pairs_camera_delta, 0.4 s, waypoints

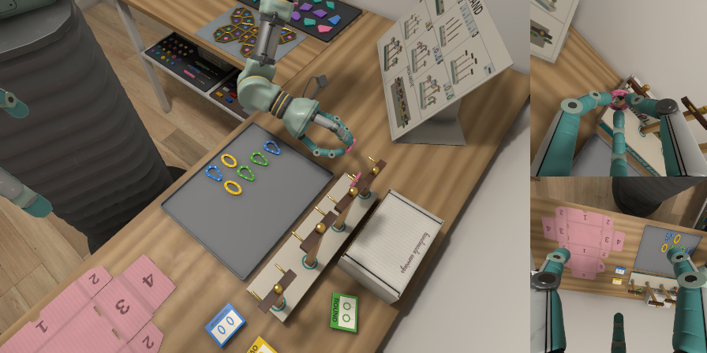R -281 -8 312, 3 52 86, 87 -44 23, 142, tips 0 -82 147, 71 41 147, -71 41 147. L 179 -76 710, 85 52 -2, 5 -13 -99, 23, tips 0 19 146, 18 -10 146, -17 -9 146. Base. Camera 690, -3 -52 -86

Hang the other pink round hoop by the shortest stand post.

R: position x=+0 y=+0 z=+0 rotation rx=+0.0 ry=+0.0 rz=+0.0 | L: position x=+18 y=+12 z=-10 rotation rx=+3.3 ry=+17.5 rz=+4.6 grip=-14 thumb thumb_x=+0 thumb_y=-4 thumb_z=-1 index index_x=-6 index_y=+3 index_z=-2 middle middle_x=+6 middle_y=+3 middle_z=-2 | base forward=+0 left=+0 turn_left=+0.0
